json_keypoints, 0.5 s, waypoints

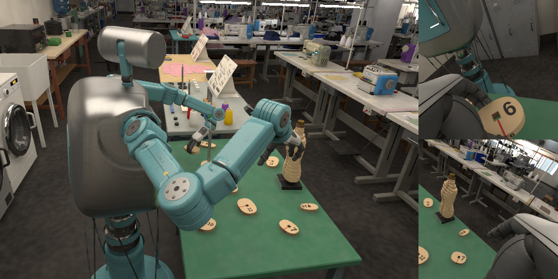R 418 -401 423, 0 31 -95, 100 0 0, 96, tips 15 -11 123, 21 103 125, 4 104 125. L 435 279 100, -16 27 -95, 86 52 0, 55, tips 16 -13 125, 21 -83 125, 4 -83 125. Base. Camera -101 -995 866, 39 80 -46, 91 -42 4
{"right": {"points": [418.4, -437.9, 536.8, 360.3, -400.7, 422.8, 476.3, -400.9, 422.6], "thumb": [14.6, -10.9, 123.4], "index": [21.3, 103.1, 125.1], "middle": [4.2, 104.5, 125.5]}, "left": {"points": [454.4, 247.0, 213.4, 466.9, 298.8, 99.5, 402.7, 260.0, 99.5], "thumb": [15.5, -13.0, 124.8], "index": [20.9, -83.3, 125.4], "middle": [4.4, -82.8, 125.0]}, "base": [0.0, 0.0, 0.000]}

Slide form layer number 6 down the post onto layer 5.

{"right": {"points": [418.2, -437.8, 536.9, 360.1, -400.7, 422.8, 476.1, -400.8, 422.7], "thumb": [14.7, -11.5, 123.7], "index": [21.3, 104.6, 124.9], "middle": [4.3, 104.6, 125.5]}, "left": {"points": [463.5, 236.5, 285.5, 442.0, 279.0, 171.3, 416.8, 224.2, 171.6], "thumb": [18.0, -45.1, 117.4], "index": [20.2, -59.8, 121.6], "middle": [4.6, -70.6, 122.9]}}
